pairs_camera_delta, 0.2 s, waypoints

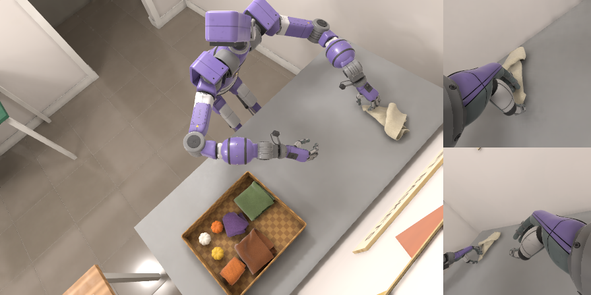R 388 -17 1177, 70 -42 57, 69 58 -43, 23, tips 15 28 125, 21 66 125, 4 65 125, -13 66 122. L 728 -213 1382, 27 46 85, -72 -50 49, 39, tips 15 -20 124, 21 -74 125, 4 -74 125, -13 -75 122. Base. Camera 1311, -19 -41 -89

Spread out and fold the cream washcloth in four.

R: position x=+0 y=+0 z=+0 grip=-1 thumb thumb_x=+0 thumb_y=+0 thumb_z=+0 index index_x=+0 index_y=-1 index_z=-1 middle middle_x=+0 middle_y=-1 middle_z=+0 ring ring_x=+0 ring_y=+0 ring_z=+0 | L: position x=+2 y=+4 z=+9 rotation rx=+0.5 ry=-0.7 rz=+0.1 grip=-5 thumb thumb_x=+1 thumb_y=-5 thumb_z=+0 index index_x=+0 index_y=+2 index_z=+0 middle middle_x=+0 middle_y=+1 middle_z=+0 ring ring_x=+0 ring_y=+6 ring_z=+0 | base forward=+0 left=+0 turn_left=+0.0
